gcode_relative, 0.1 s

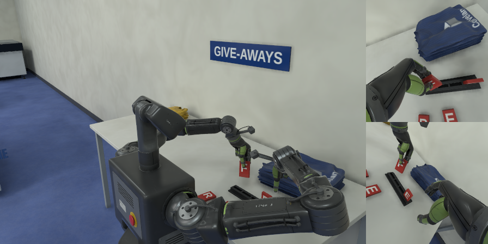R 501 -115 211, 11 16 -98, 83 52 18, 66, tips 15 6 124, 24 88 126, 6 87 125, -10 40 66, -21 39 59. L 571 128 160, -14 -27 -95, -93 -29 22, 6, tips 15 -35 124, 27 -56 127, 4 -56 125, -10 -43 56, -22 -42 51. Base. Camera -340 -766 828, 51 79 -34, 83 -55 -3

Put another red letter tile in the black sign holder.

T1 G91 G1 X-3.6 Y-7.6 Z0.5 A-0.9 B-0.1 C2.5 S66.6
T2 G91 G1 X-2.4 Y3.5 Z-4.2 A1.1 B-0.9 C-2.0 S0.0
T2 M100 (index) -0.4 1.3 -1.5
T2 M100 (middle) 0.3 -1.5 0.6
